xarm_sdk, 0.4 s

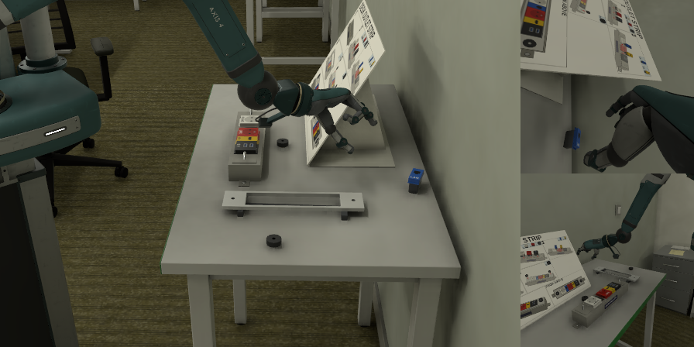R 324 651 973, 56 41 -72, -18 91 38, 45, tips 15 6 124, 15 88 125, 7 44 74. Base. Camera 1156 -211 1536, -71 52 -48, 60 80 -2
arm.set_servo_cartesian([324.4, 651.3, 972.7, 152.2, 35.6, 174.0])
arm.set_gripper_position(401)
arm.move_thumb(15.1, 5.6, 124.3)
arm.move_index(15.5, 88.2, 125.4)
arm.move_middle(6.6, 43.5, 74.0)
base.move(0.0, 0.0, 0.0)

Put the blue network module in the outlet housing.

arm.set_servo_cartesian([389.6, 721.7, 946.4, 177.3, 50.4, 199.9])
arm.set_gripper_position(403)
arm.move_thumb(15.1, 5.7, 124.3)
arm.move_index(14.9, 88.7, 125.4)
arm.move_middle(6.6, 43.7, 73.6)
base.move(0.3, 0.0, 0.0)
